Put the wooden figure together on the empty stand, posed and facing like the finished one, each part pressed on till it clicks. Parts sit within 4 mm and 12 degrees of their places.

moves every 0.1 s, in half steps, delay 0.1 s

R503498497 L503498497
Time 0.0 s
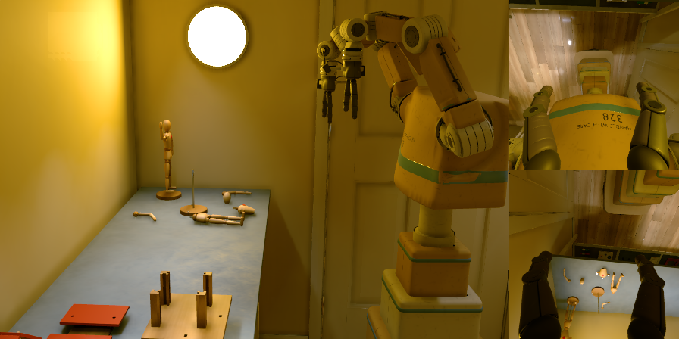C514 R561583766500600500502500400126t500426646i500574647e612512789 L568565679500600500498500600126t500575646i500426647e609509638

hold
R502496499 Le503494488
Le505488478
R503496497 Le506488480
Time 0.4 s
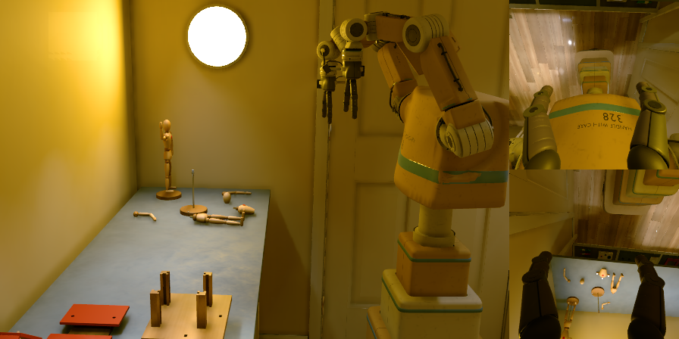C514 R561583766500600500502500400126t500426646i500574647e612512789 L568565679500600500498500600126t500575646i500426647e609508637

Le505492482
hold
hold
hold
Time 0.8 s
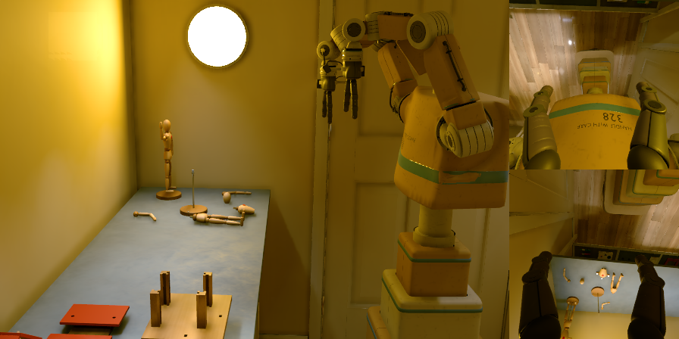C514 R561583766500600500502500400126t500426646i500574647e612512788 L568565679500600500498500600126t500575646i500426647e611506633

B501501501
B506504505
B513509512
B519514518
B525519523
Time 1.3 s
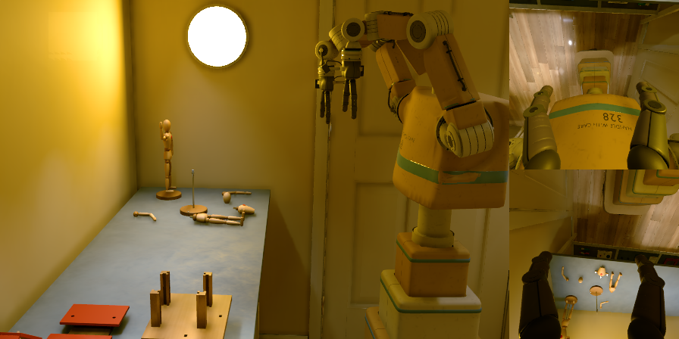C514 R557583763500600499504499400126t500426646i500574647e607512786 L566565677500600500496500600126t500575646i500426647e608506631

B530523528
L504498499 B534527533
B538531537
B542533540
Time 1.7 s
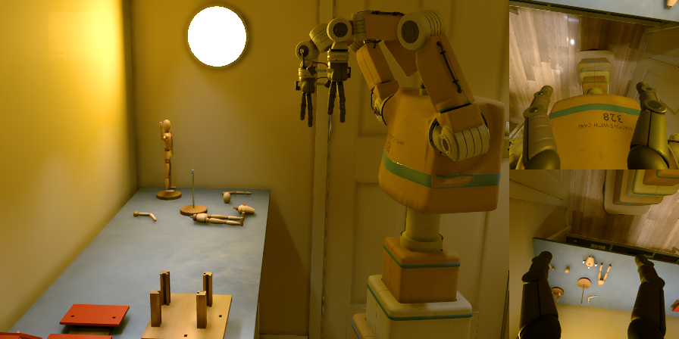C514 R538583746500600500512500401126t500426646i500574647e586512773 L554565660500600500488500599126t500575646i500426647e601506618

B545535542
B546536543
B546537544
B546537545
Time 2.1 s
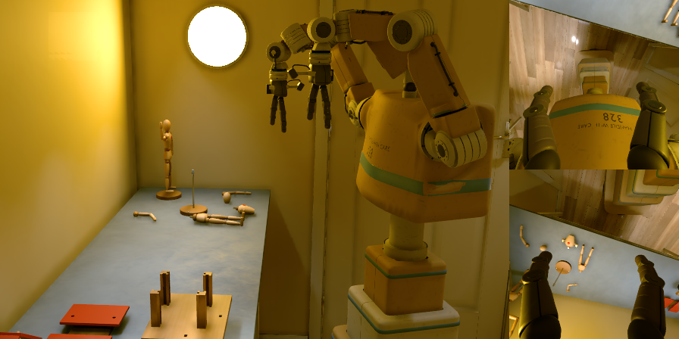C514 R512583717500600500524500403126t500426646i500574647e557512750 L538566634501600500476500597126t500575646i500426647e590506598

B545536543
B543534541
B538530537
B534527533
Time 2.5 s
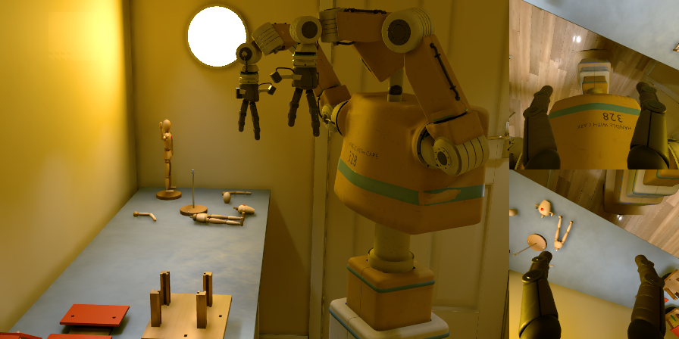C514 R490583683500600500537500407126t500426646i500574647e530512722 L526565604500600500463500593126t500575646i500426647e583506576

B531523528
B526519524
B519515518
B513510513
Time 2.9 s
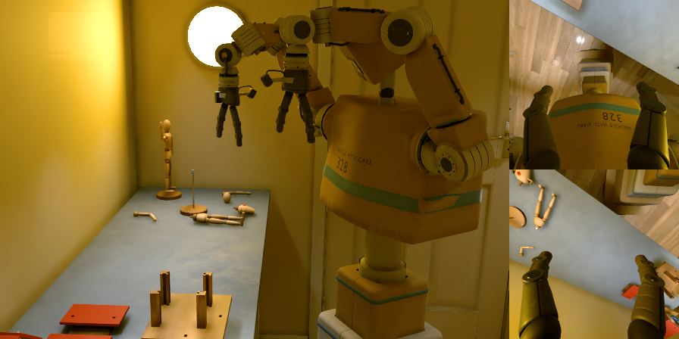C514 R477583659500600500545500411126t500426646i500574647e514512702 L520565584500600500455500589126t500575646i500426647e579506561

B507505506
hold
hold
hold
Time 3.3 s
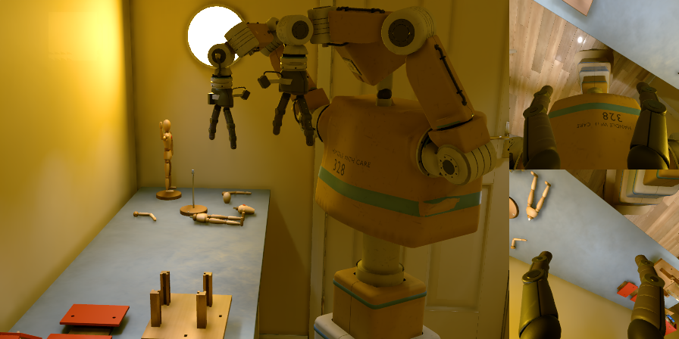C514 R474583653500600500547500412126t500426646i500574647e510512696 L519565579500600500453500588126t500575646i500426647e578506557

hold
hold
hold
hold
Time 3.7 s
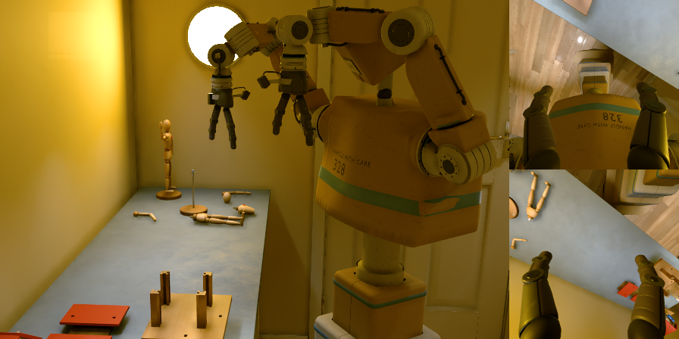C514 R474583653500600500547500412126t500426646i500574647e510512696 L519565579500600500453500588126t500575646i500426647e578506557

R504494500t500501500i500499500 L504498498
R504482498500502500500t500512500i500488500 L508500492
R502474500502506502500e517484485 L517504483
R499488516504512502500t500511499i500489499e516490497 L525508471
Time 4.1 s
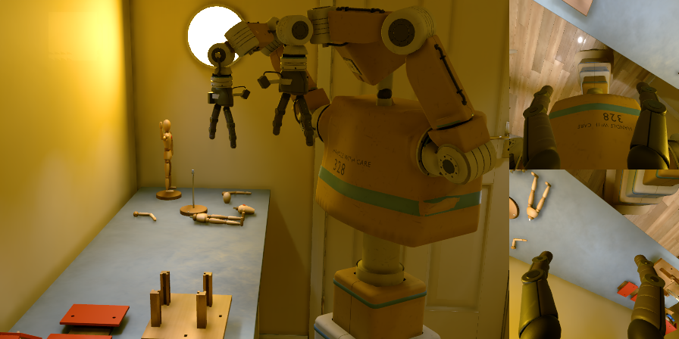C514 R474582653500600500546500411125t500429647i500570647e510512696 L520566578500600500453500588126t500575646i500426647e578506556

R494516536504516504500t500507499i500490499e503506518 L534512461
R487552558504516504500t500506500i500489500 L540516454
R483578571504512502500t500505500i500488500e484538553 L546518448
R483590575502510502500t500506500i500488500e486540551 L548520446
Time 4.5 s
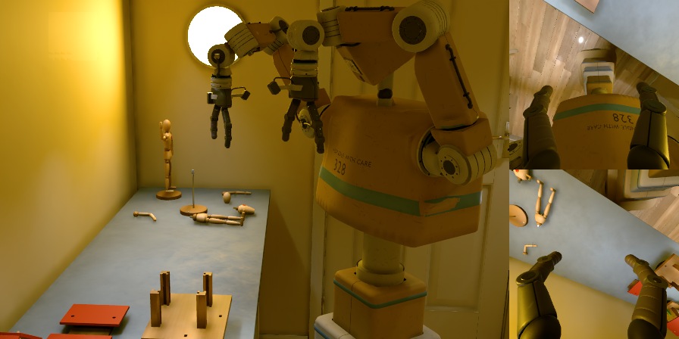C514 R472586660498600502537503407096t500442646i500555646e511513700 L526569571500600500453500588126t500575646i500426647e582503545

R483588575502508502500t500507500i500489500 L549520444
R483586577504508504500t500508500i500495500e488542544 L551520442e515510425
R482586581504508504500t500508500i500496500e490542540 L551520442e509518422
R480580585504510504500t500508500 L549518442e517516433
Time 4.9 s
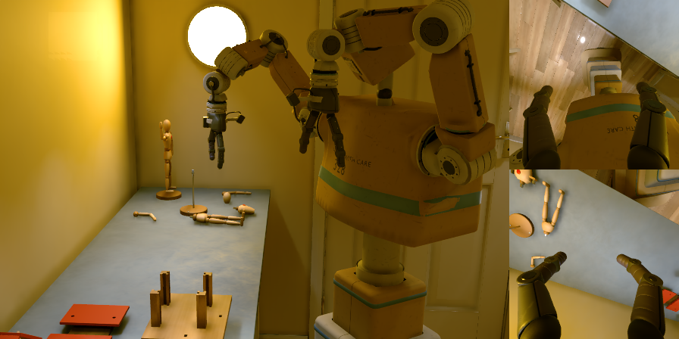C514 R467606677498600503531504405076t500450646i500543647e508522711 L536574559500600500453499588126t500575646i500426647e588503528

R478576589504510504500t500500501i500492499 L549518444
R476570595504510504500t500511499i500476496 L549520444
R476566599504512504500t500502500i500497500 L549520442
R476558599506514506500t500502500i500507501 L549520444
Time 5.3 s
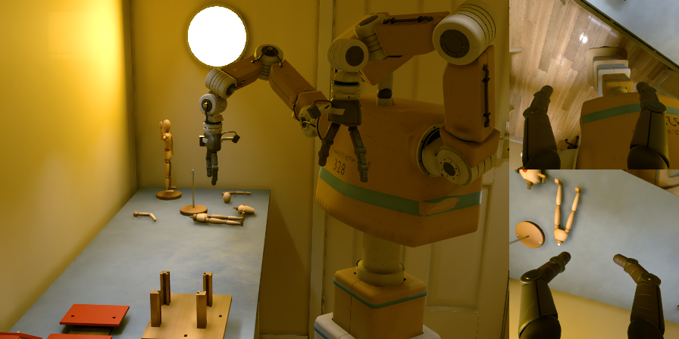C514 R462623696497600505524505403061t500456646i500534646e507534720 L546578546500600501453499588126t500575646i500426647e594507513

R476558599506518506500 L549520444
R478562583508522508500t500499500 L546518446
R483564565508526510500 L542516450
R488566540508526510500 L538516456
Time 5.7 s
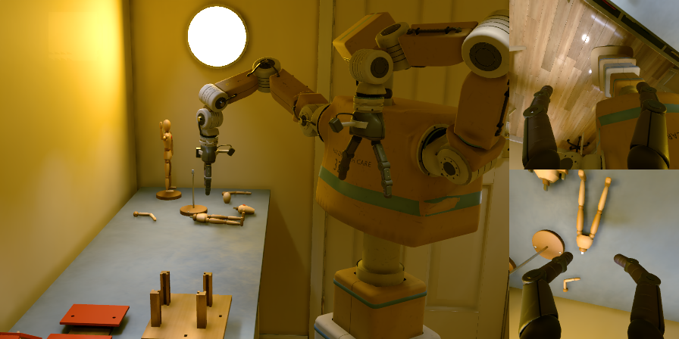C514 R456637716494600508511508401064t500459646i500540647e507544726 L555583535500600501453499588126t500575646i500426647e604512503

R495558514506520508500 L532512465e529512485
R498546504504512506500 L523508475
R500532502 L517504485
R502516502 L510500490
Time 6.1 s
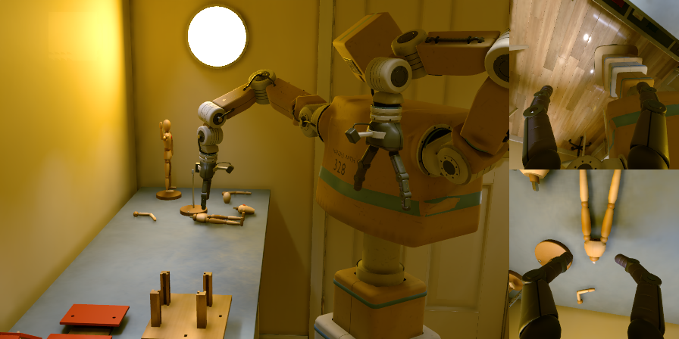C514 R454651721491599512495512401065t500459646i500541647e505554728 L562586527500600501453499588126t500575646i500426647e611516498

R502506500 L506500494
hold
hold
hold
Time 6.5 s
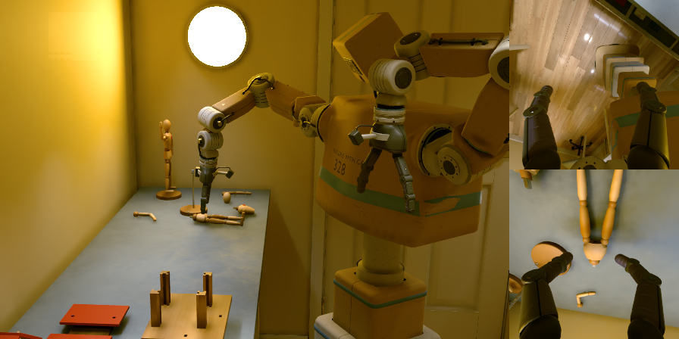C514 R454654722490599513495512401065t500459646i500541647e504556729 L563586526500600500453500588126t500575646i500426647e612516497

hold
hold
R506494500 L506496498
R506492500
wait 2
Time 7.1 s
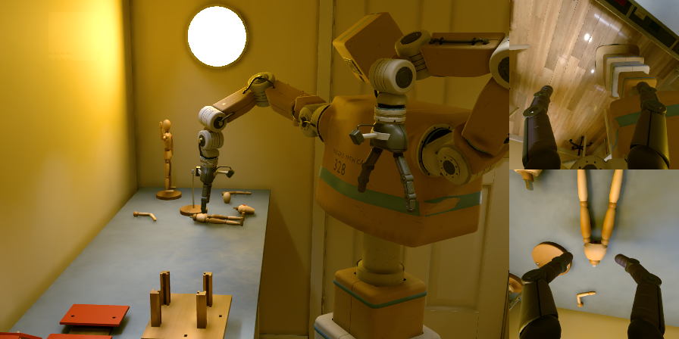C514 R455653722490599513495512401065t500459646i500541647e504555729 L563586526500600500453500588126t500575646i500426647e613516497

hold
R502502500
R500508500500502500500
R500516502
R500524504
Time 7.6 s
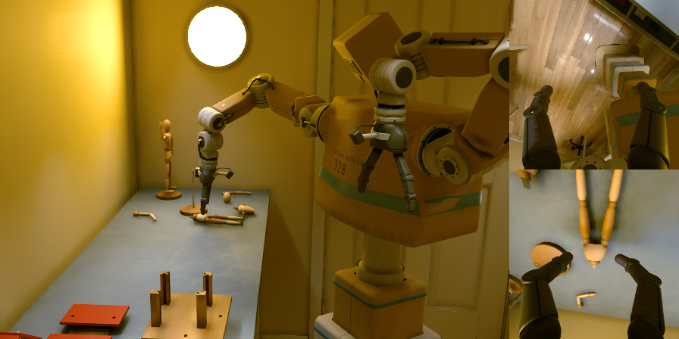C514 R454655722490599513494512401065t500459646i500541647e504557729 L563586525500600500453500588126t500575646i500426647e612516497

R498530504e492526500
R498534504e492532500
R498528502e498538504
R502522502
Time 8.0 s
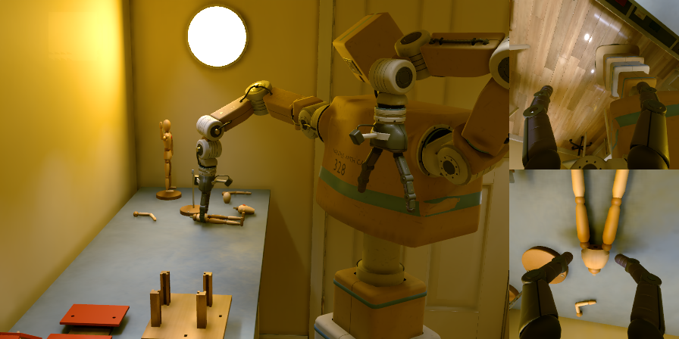C514 R453662723491599513494512401065t500459646i500541647e503562729 L563586525500600500453500588126t500575646i500426647e612516497

R502514502
R504508502
hold
hold
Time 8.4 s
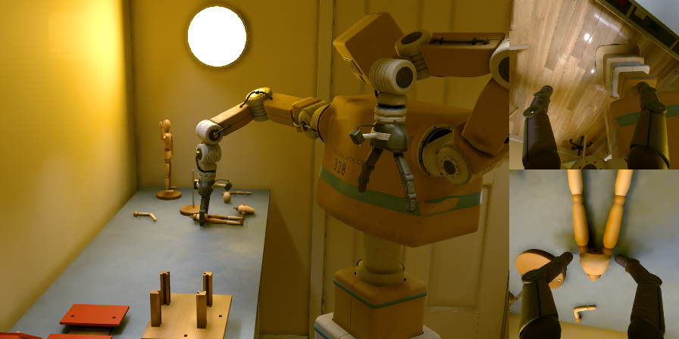C514 R453665723490599512494512401065t500459646i500540646e503568730 L563586525500600500453500588126t500575646i500426647e613516497

hold
R504500502t500505500i500495501
hold
Rt500505500
Rt500505500i500495500
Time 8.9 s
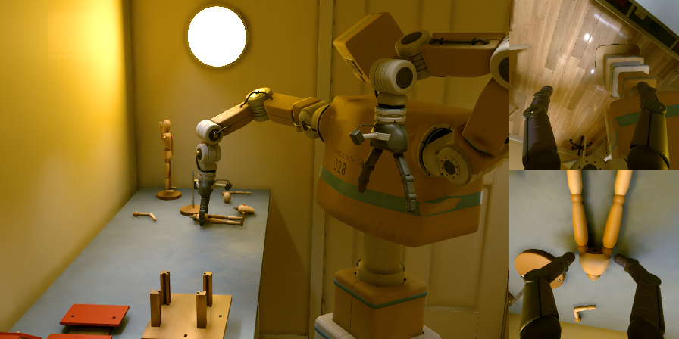C514 R453665723490599512494511401060t500463646i500539646e503568730 L563586525500600500453500588126t500575646i500426647e612516497

Rt500505500i500495500
Rt500505500i500499500
Rt500505500i500501500
Rt500505500
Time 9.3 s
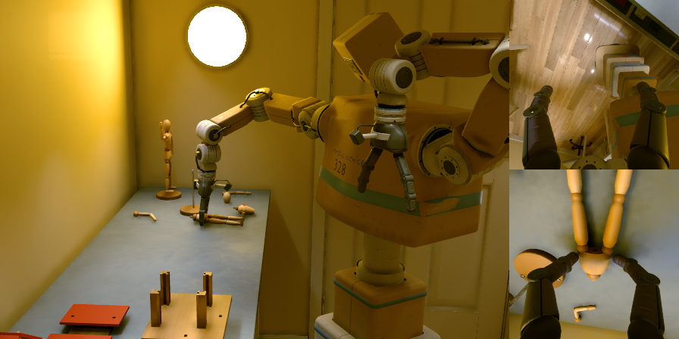C514 R453665723490599512494511401052t500468646i500537646e503568730 L563586525500600500453500588126t500575646i500426647e612516497

Rt500505500
Rt500505500
Rt500505500
Rt500506500
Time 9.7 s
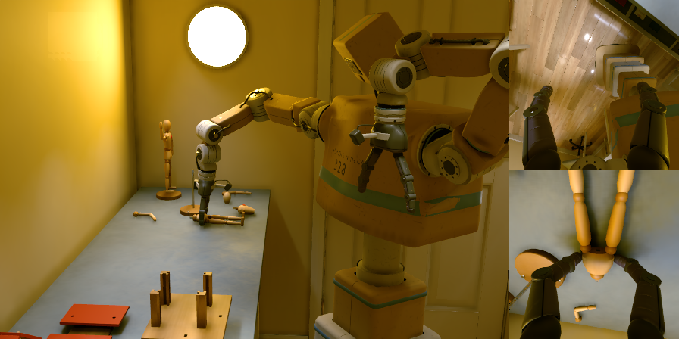C514 R453665723490599512494512401047t500474646i500538646e503568730 L563586525500600500453500588126t500575646i500426647e612516497

Rt500506500
Rt500501500i500499501
Rt500512495i500479497
Rt500524488i500461488
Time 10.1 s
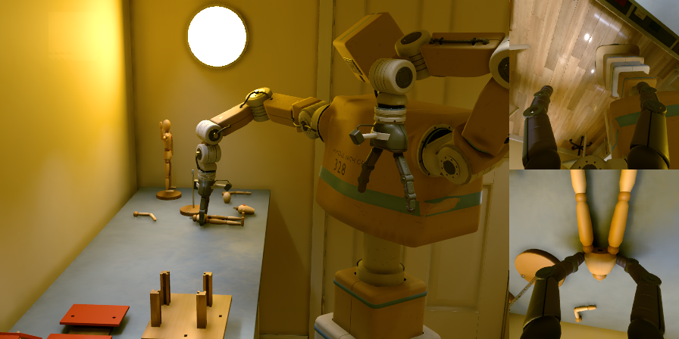C514 R453665723490599512494512401043t500478647i500538646e503568730 L563586525500600500453500588126t500575646i500426647e612516497

Rt500532482i500449478
Rt500530484
R506496502t500530484i500451478
R506490500t500529485
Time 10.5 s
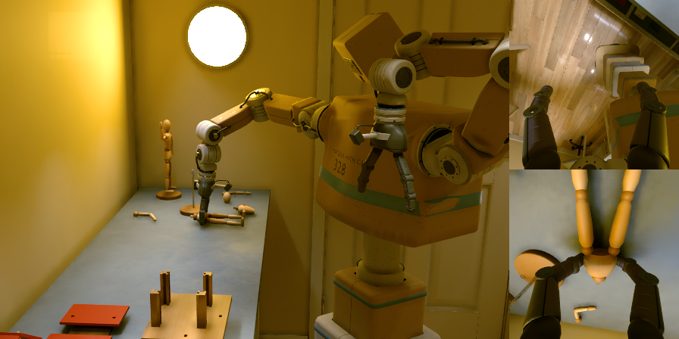C514 R453665723490599512494512401035t500482644i500534645e503568730 L563586526500600500453500588126t500575646i500426647e612516497

R504482498
R502472498
R504466500
R504462500
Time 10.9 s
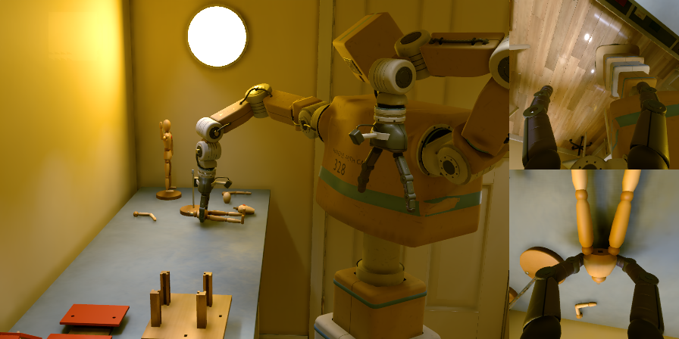C514 R453662723490599513494512401035t500482644i500534645e503565729 L563586526500600500453500588126t500575646i500426647e612516497

R504464500
R504472500
R504480500
hold
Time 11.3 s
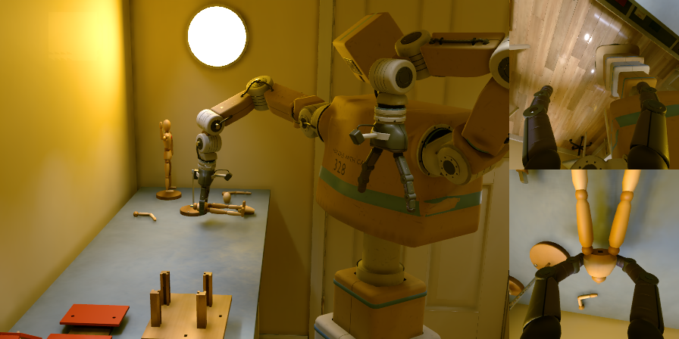C514 R453656723490599513494512401035t500482644i500534645e503558729 L563586525500600500453500588126t500575646i500426647e612516497

hold
hold
B498503498
B490512493
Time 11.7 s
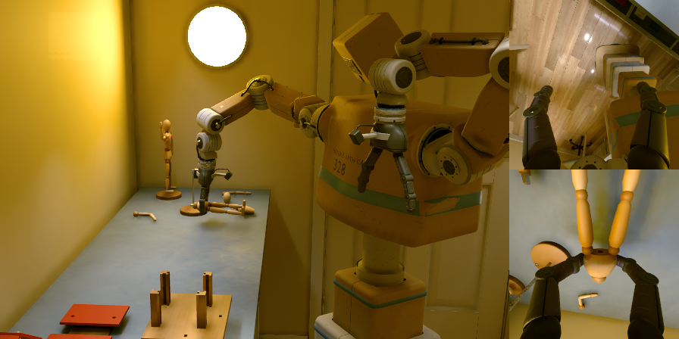C514 R453656723490599513494512401035t500482644i500534645e503558729 L563586526500600500453500588126t500575646i500426647e612516497

B480523485
B473532480
R510490498 B471535478
B472534478
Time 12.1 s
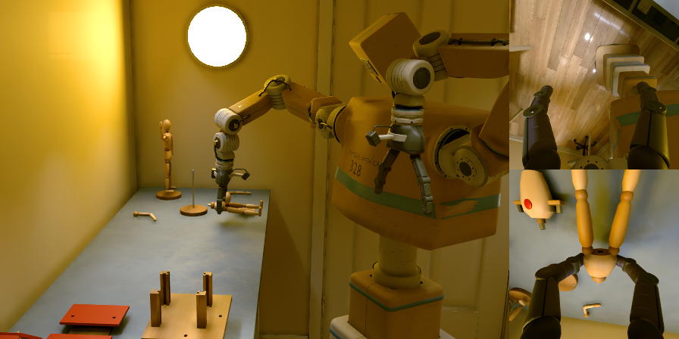C514 R471655724491599513490512401035t500482644i500534645e519557727 L573586521500600500457500590126t500575646i500426647e620517491

B478526483
B487515490
hold
hold
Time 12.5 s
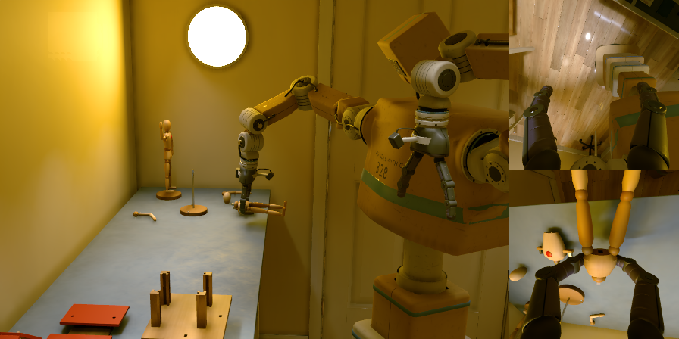C514 R488655723491599514485512402035t500482644i500534645e538558725 L581586516500600500461500592126t500575646i500426647e626516484

hold
hold
hold
hold
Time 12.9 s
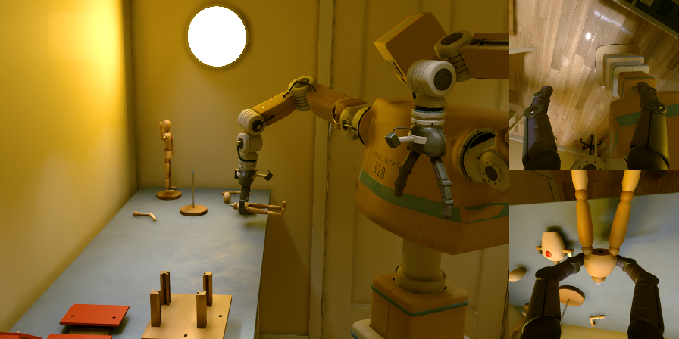C514 R488656724492599514485512402035t500482644i500534645e538558725 L580586517501600500461500592126t500575646i500426647e626516484

hold
hold
hold
Rt500528486
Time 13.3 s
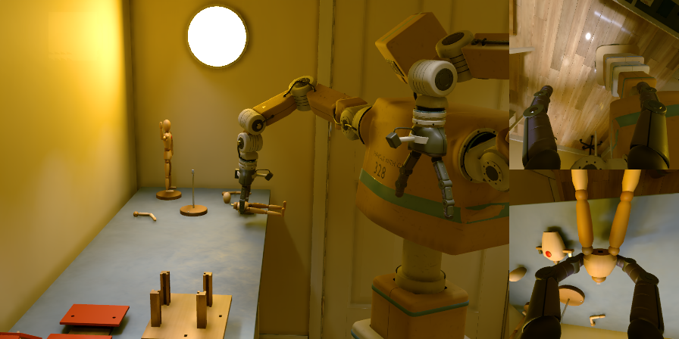C514 R487656724492599514485512402035t500482644i500534645e538558725 L580586517500600500461500592126t500575646i500426647e626516484

R504490498500500504500
R504482498500498508500
R502474502503498516500
R496472506501498528500
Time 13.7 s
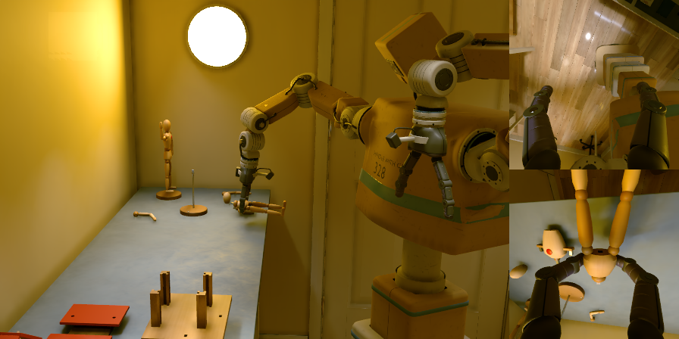C514 R487654724487598514486512402035t500482644i500534645e540555725 L580586517500600500461500592126t500575646i500426647e626516484

R485462517500498536500
R469450531502496538500
R456442542502496538500
R450440544502496538500
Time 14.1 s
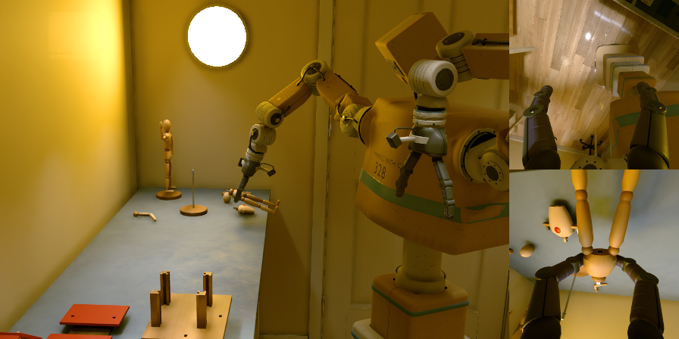C514 R481645729462591515485510402035t500482644i500534645e548545726 L580586517500600500461500592126t500575646i500426647e626516484

R450442544502496540500
R452446542502496542500
R454452540502496544500
R456456540502496546500
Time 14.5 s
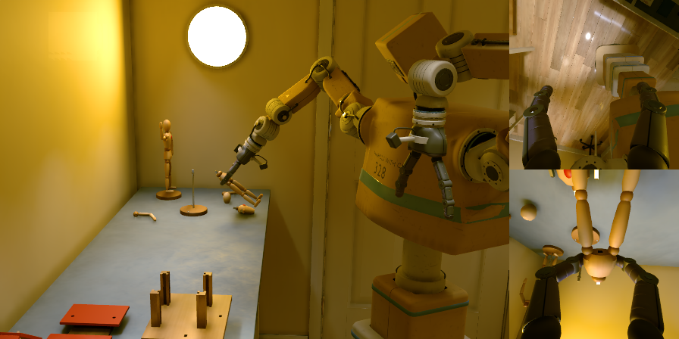C514 R469633738437576514485506401035t500482644i500534645e556542727 L580586517500600500461500592126t500575646i500426647e626516484

R456458538500496546500
R456460536500494548500
R458464534502494550500
R459468532502496552500
